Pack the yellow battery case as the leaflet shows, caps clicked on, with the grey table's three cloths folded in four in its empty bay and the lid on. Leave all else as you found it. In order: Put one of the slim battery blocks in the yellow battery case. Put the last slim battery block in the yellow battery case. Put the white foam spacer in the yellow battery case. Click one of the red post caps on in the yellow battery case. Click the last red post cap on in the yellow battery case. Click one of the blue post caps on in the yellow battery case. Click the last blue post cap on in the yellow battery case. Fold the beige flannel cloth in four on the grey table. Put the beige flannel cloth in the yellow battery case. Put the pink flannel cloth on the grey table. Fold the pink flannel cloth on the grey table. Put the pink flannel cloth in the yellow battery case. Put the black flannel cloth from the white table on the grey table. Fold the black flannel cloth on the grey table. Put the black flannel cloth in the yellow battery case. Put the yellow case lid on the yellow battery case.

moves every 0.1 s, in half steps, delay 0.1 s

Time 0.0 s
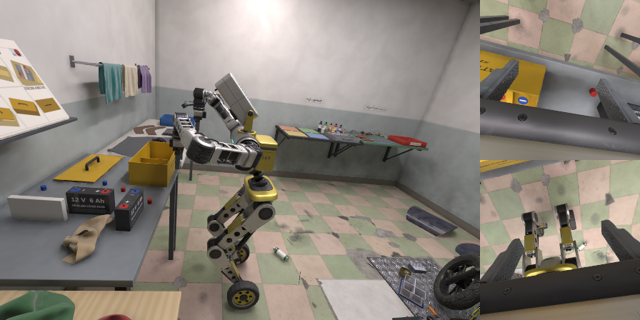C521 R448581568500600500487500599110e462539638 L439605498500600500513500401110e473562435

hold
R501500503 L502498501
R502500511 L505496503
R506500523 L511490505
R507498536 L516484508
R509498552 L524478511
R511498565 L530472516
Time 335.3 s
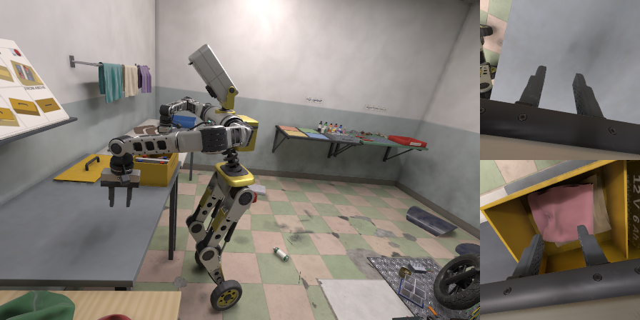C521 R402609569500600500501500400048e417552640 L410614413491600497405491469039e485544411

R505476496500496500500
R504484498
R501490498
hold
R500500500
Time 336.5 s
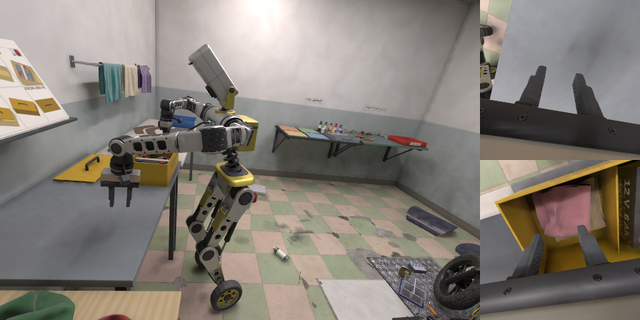C521 R402603570500600500503500400048e418551641 L410614413491600497405491469039e485544411

R484492530502504504500
R480490537501506506500
R475488544501508506497
R473486551503508507500
R469484556504508508500
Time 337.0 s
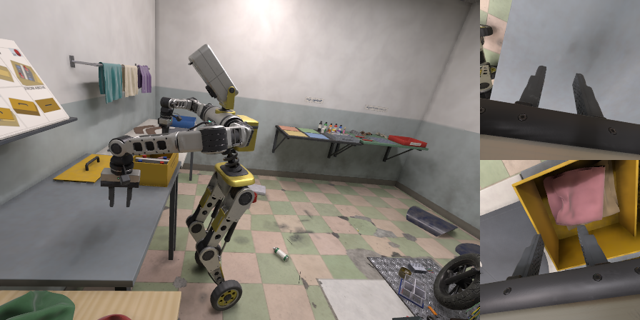C521 R398600578496600501499501400048e426554646 L410614413491600497405491469039e485544411

R468486563504510508500e538522518 Le498500499
R465488566503510507500
R465492566503510507500
R467496567503512507500
R467500567503512507500
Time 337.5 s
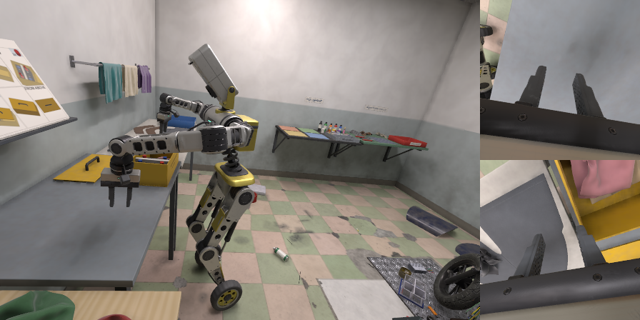C521 R388597597489599504488503401045e436559651 L410614413491600497405491469039e485544411

R466504569503512507497
R466508569504514505500e521514505
R467512567504514505500
R467514567504512505500
R469516568503512507500
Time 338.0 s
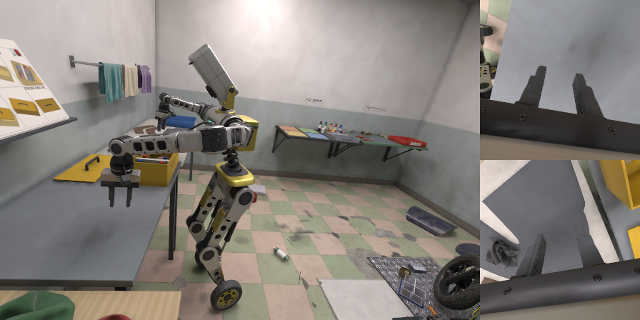C521 R379598616485599508476505403042e444562652 L410614413491600497405491469039e485544411

R469516568503514507500
R468516570504514505500e504504501
R469516568504514505500e504506501
R467516567504514505500e500502500
R467518567504512505500e496498499
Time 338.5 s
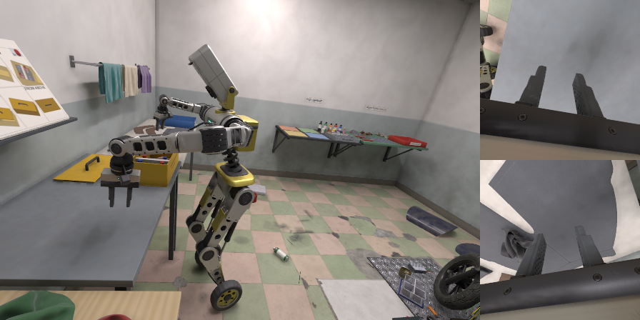C521 R370603635482597513463506407042e446563653 L410614413492600497405491469039e485544411

R466522564503512507497e496498499
R466526561503512507500e494500498
R467528560503512507500
R465530559503512507500
R465534556503512509500
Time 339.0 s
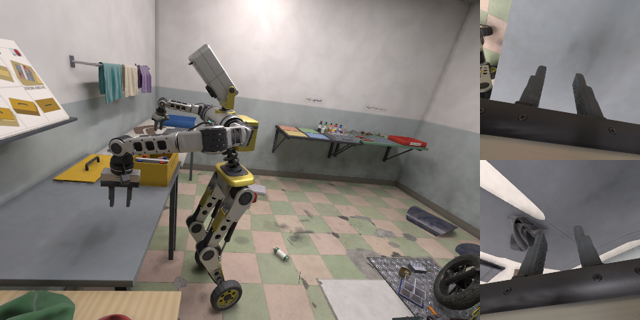C521 R361609653479596518452506412039e444563652 L410614413491600497405491469039e485544411

R465536551503510509500
R467536545503510507497
R470534538501510506500
R473532533500508507500
R477526530501506506500
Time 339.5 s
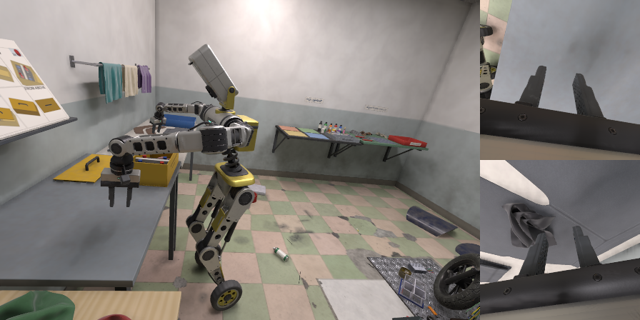C521 R353618666475594522444504417036e437560651 L410614413491600497405491469039e485544411

R482520527501506506500
R485516519
R490514515501504503500
R491510511
R496506507
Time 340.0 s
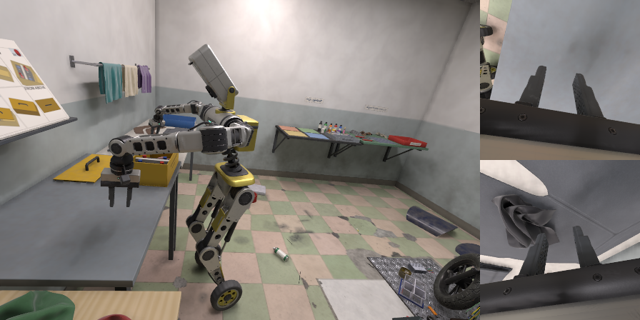C521 R347625674472593524439502421036e432558649 L410614413491600497405491469039e485544411

R498502503502500501500
hold
hold
R500500500500502500500
R499502502500504500500
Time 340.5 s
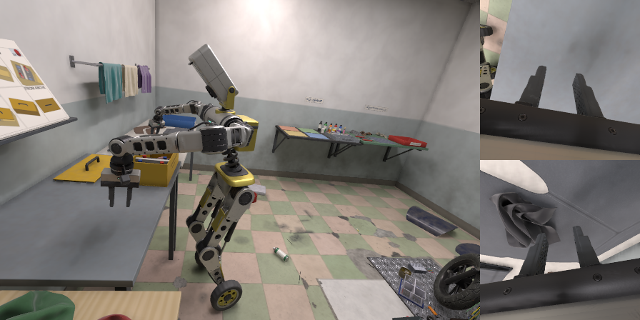C521 R346626675472593525439502421036e431557648 L410614413491600497405491469039e485544411

R499506504502508501500
R500510507501512503497
R499514512501516503500
R498518513503520502500
R497520515503524502500
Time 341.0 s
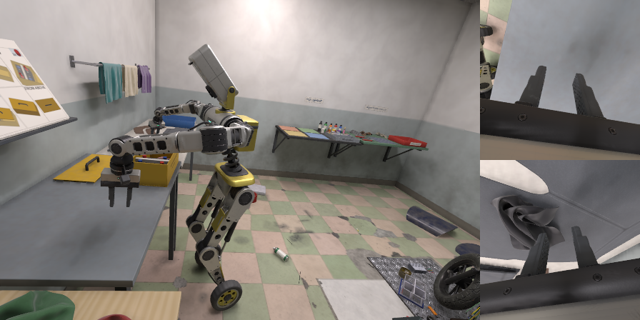C521 R346628677473592528431502427033e429557648 L410614413491600497405491469039e485544411

R499522519502528504496
R499524519504530505500
R499526519504530505497
R498526518502528504500
R498526518503526502500e467512478 Le501500498
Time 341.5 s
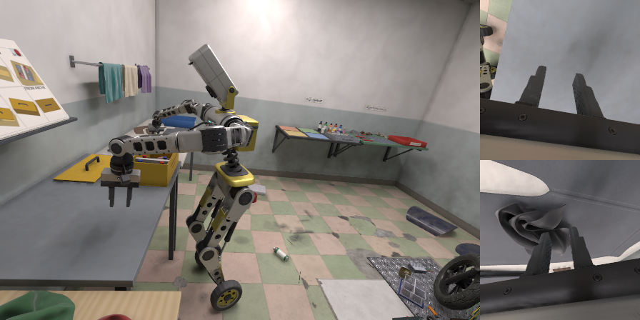C521 R346634682478590537415501448026e422556644 L410614413491600497405491469039e485544411

R499528516503520502500e476518479
R500532514502512501500
R499532509
R498532506
R499530504
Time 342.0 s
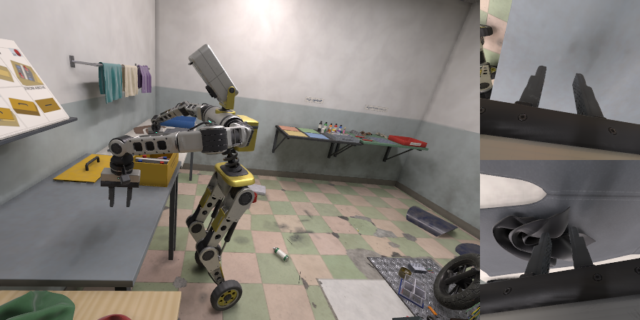C521 R346643686483589542407500462026e414561638 L410614413491600497405491469039e485544411

R500526500
R500520500
R500516500
R500510500
R498506499
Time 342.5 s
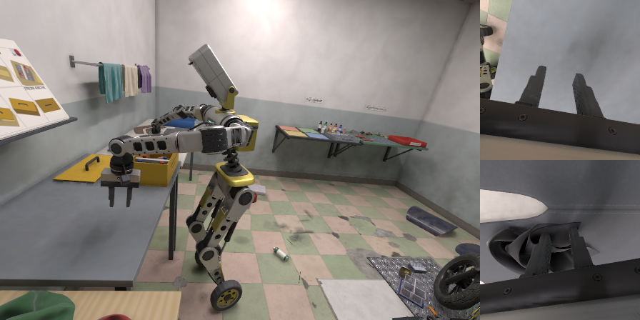C521 R346649686483589542408500462026e411565634 L410614413491600497405491469039e485544411

hold
hold
R500506500500500500494
hold
L499500502
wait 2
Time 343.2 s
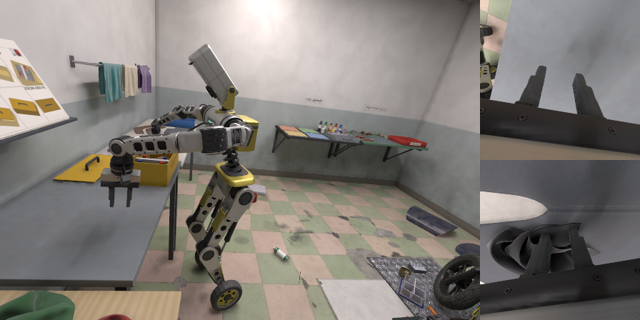C521 R346649686483589542407500462026e411566634 L410614413491600497405491469039e485544411

hold
R498506499499500502495
hold
R499506497
R499506497498500499494
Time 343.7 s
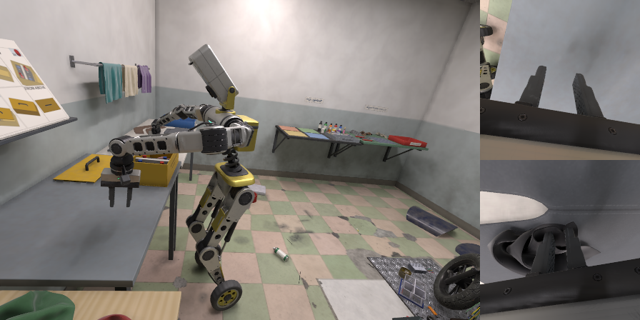C521 R346649686483589542407500463016e411566634 L410614413491600497405491469039e485544411

hold
R499506497500498500500
hold
R499506497500500500495
R499506497498500499495
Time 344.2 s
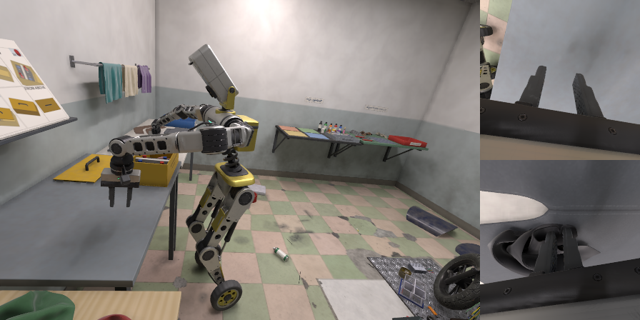C521 R345649686483589542407500462002e411565634 L410614413491600497405491469039e485544411

hold
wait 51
R499504497
R501502498
R501496498500500500500
R501490498
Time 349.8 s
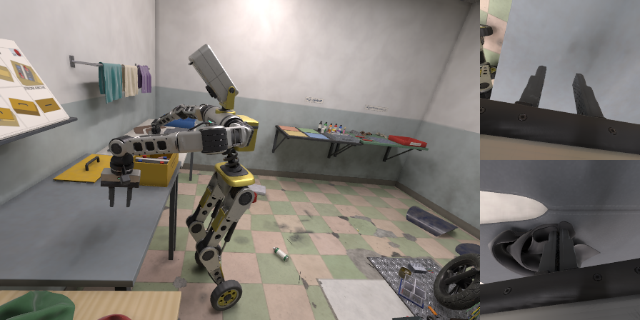C521 R346649686483589542407500462002e411565634 L410614413491600497405491469039e485544411

R501484498
R504480498
R504476498
R503474499
R501474498
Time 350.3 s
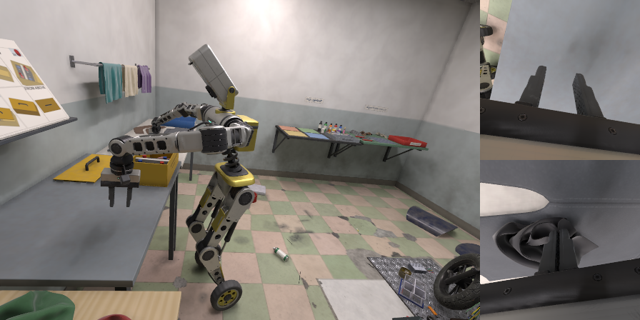C521 R346645686483589542407500462002e414561637 L410614413491600497405491469039e485544411

R501478498
R501482498
R501486498
R503490499
hold
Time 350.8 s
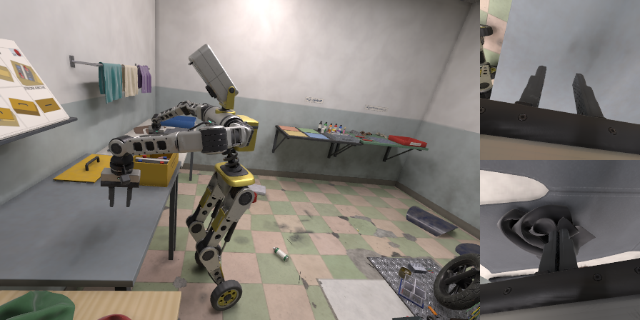C521 R346639685483589542407500462002e417559640 L410614413491600497405491469039e485544411

R500498500
hold
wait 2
R500498500
R500494500
R500488500
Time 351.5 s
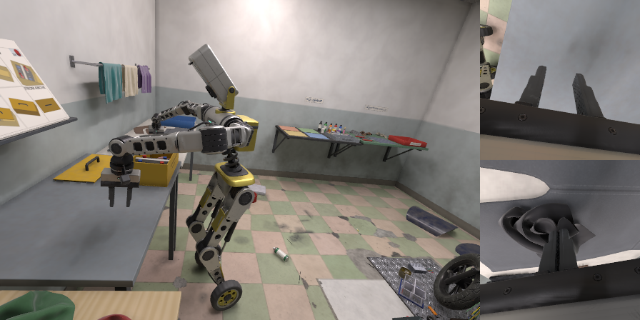C521 R347638685483589542407500462002e418558641 L410614413491600497405491469039e485544411

R499482502499498502500
R497476501
R499468502499498502500
R499462502
R498456503499498502500
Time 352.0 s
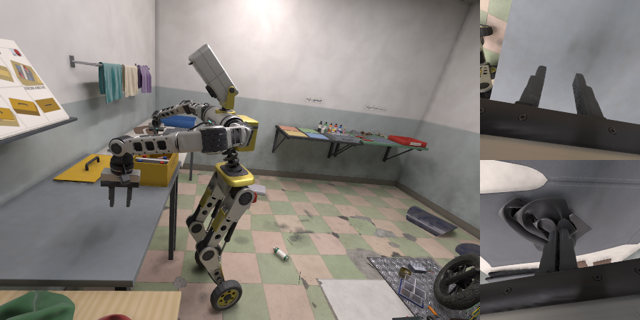C521 R346632685481589541408499461002e421557643 L410614413492600497405491469039e485544411

R496450502499496502500
R497444501499496502500
R496438499499494502500
R496434499499494502500
R497430498499492502500
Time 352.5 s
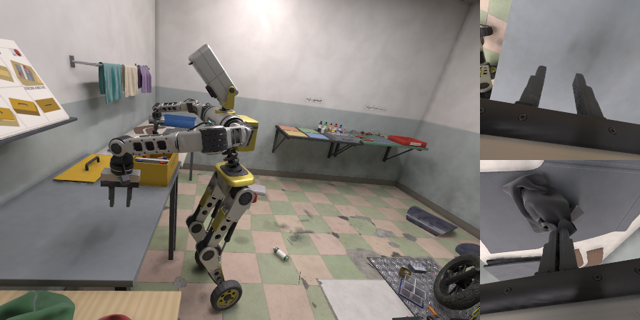C521 R345617686478589539410497457002e426555646 L410614413491600497405491469039e485544411

R494428494499490502500
R492428490500488500500
R493430486501486498500
R492430483501486498500
R492430483501484498500
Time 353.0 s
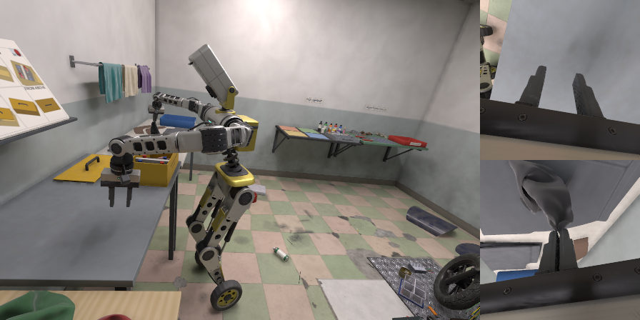C521 R344597684474589536414496448002e428554647 L410614413492600497405491469039e485544411

R492432483501484498500
R492434480501484498500
R492438480501486498500
R494444484502486497500
R495450487502488497500
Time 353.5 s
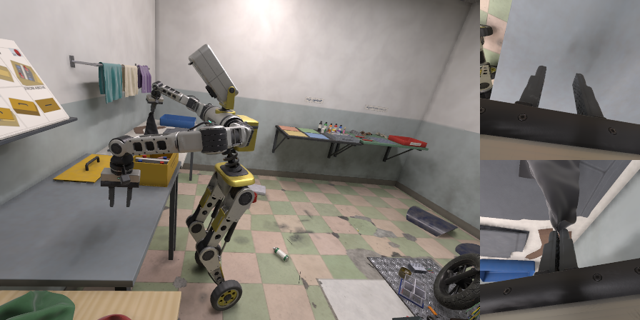C521 R342578678470590533423498436002e425552646 L410614413491600497405491469039e485544411

R495456487501490498500
R495462489500490500500
R497468491500492500500
R497474493501494498500
R499480494501496498500
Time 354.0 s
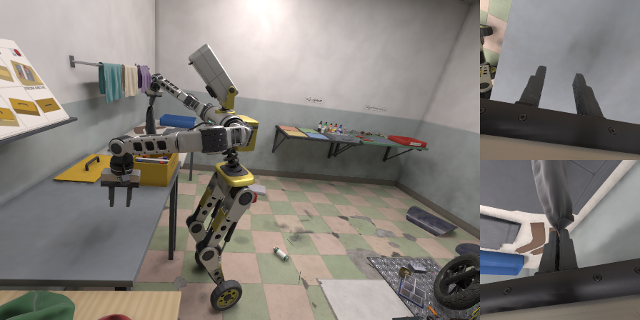C521 R341566675468590530430499429002e421549643 L410614413491600497405491469039e485544411

R498486496500496500500
R498492499
hold
R500500500
hold
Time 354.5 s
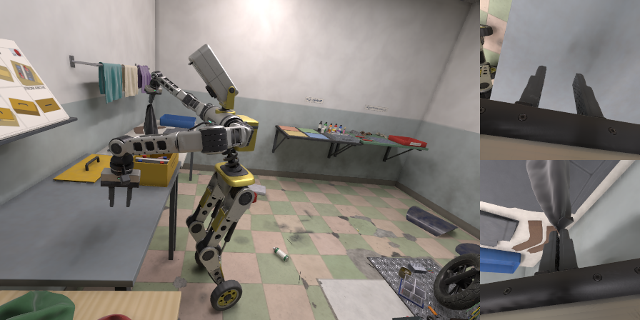C521 R340563674468590530432500426002e419548642 L410614413491600497405491469039e485544411

hold
hold
hold
hold
hold
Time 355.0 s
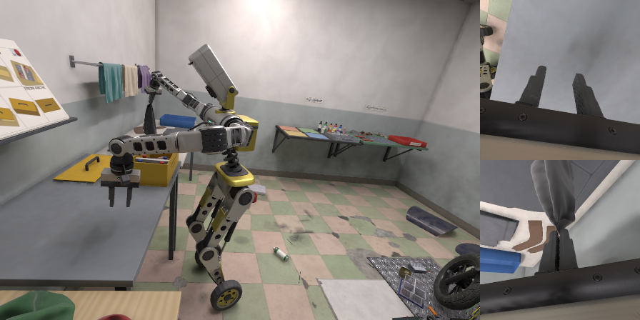C521 R340563674468590530432500427002e419548642 L410614413491600497405491469039e485544411

hold
hold
hold
hold
hold
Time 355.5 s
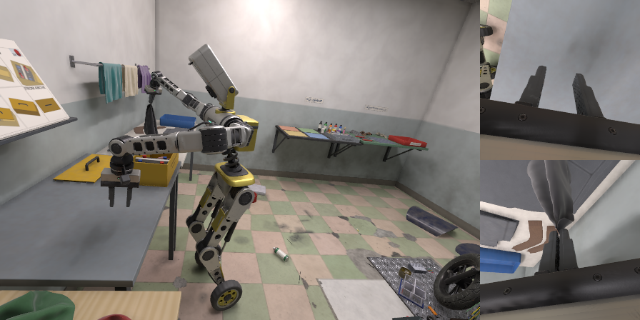C521 R340563674468590530432500427002e419548642 L410614413491600497405491469039e485544411

hold
hold
hold
hold
hold
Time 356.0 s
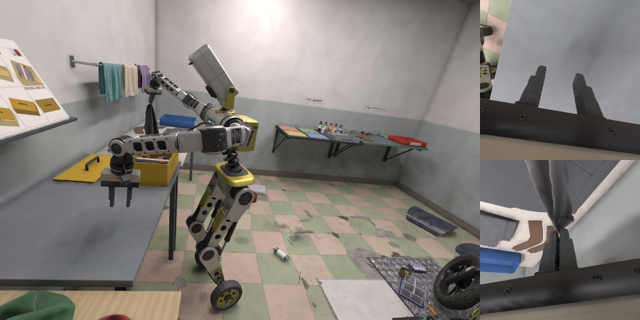C521 R340563674468590530432500427002e419548642 L410614413491600497405491469039e485544411

hold
hold
hold
hold
hold
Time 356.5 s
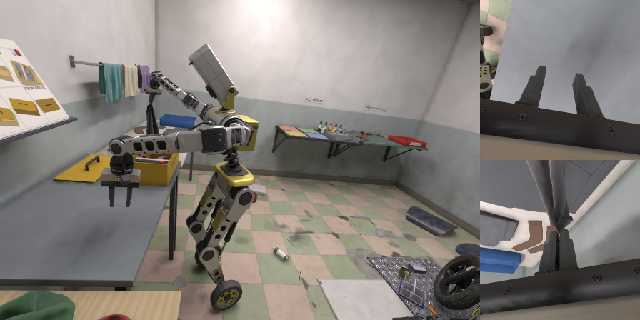C521 R340563674468590530432500427002e419548642 L410614413491600497405491469039e485544411

hold
hold
hold
hold
hold
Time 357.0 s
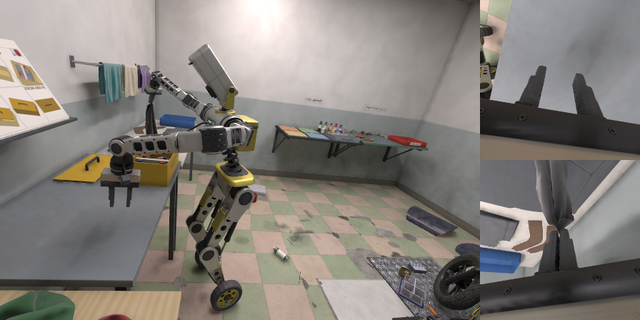C521 R340563674468590530432500427002e419548642 L410614413491600497405491469039e485544411

hold
hold
hold
hold
hold
